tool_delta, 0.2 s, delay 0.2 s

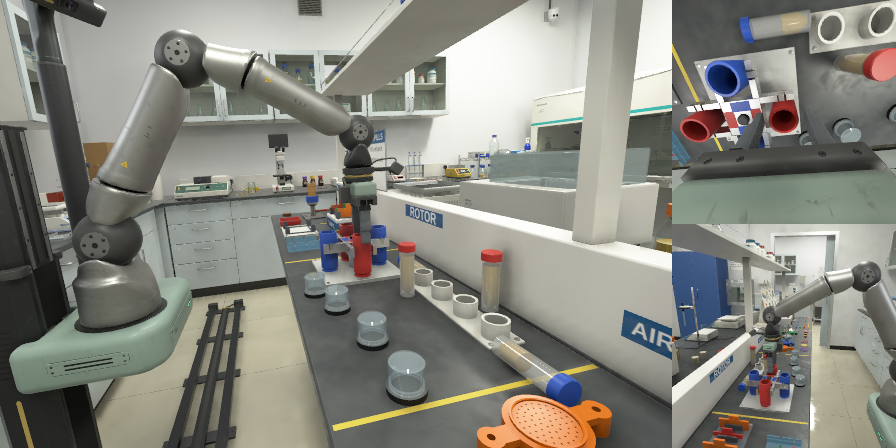R 48 177 735, 1 100 0, 19 0 -98, 58. Camera 283, -1 20 98, 100 5 0

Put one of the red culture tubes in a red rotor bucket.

R530539445500507499500
